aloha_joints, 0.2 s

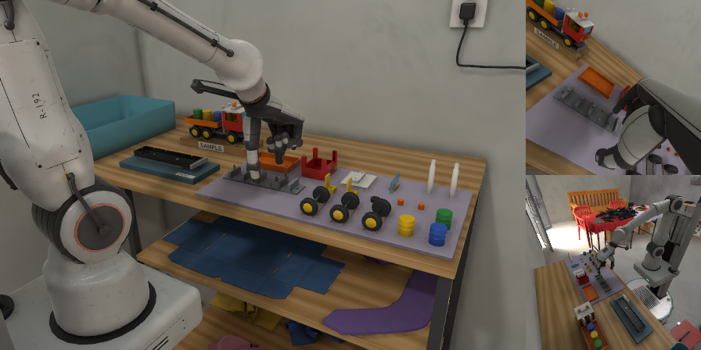R joints 13 -14 134 16 29 -40, 513 -42 88, 2 1 -100, 100 4 2, 59, tips 21 12 177, 21 121 178, 9 62 105, -14 57 94, -31 56 85. Torso joints 375. Base. Camera -258 -545 465, 76 51 -40, 55 -84 -3
[0.223, -0.251, 2.346, 0.278, 0.503, -0.705, 0.43, 0.021, 0.012, 0.177, 0.021, 0.121, 0.178, 0.009, 0.062, 0.105, -0.014, 0.057, 0.094, -0.031, 0.056, 0.085, 0.375, 0.000, 0.000, 0.000]

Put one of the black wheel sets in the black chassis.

[0.368, -0.217, 2.312, 0.391, 0.567, -0.961, 0.43, 0.021, 0.012, 0.177, 0.021, 0.121, 0.178, 0.009, 0.062, 0.105, -0.014, 0.057, 0.093, -0.030, 0.056, 0.085, 0.375, 0.000, 0.000, 0.000]
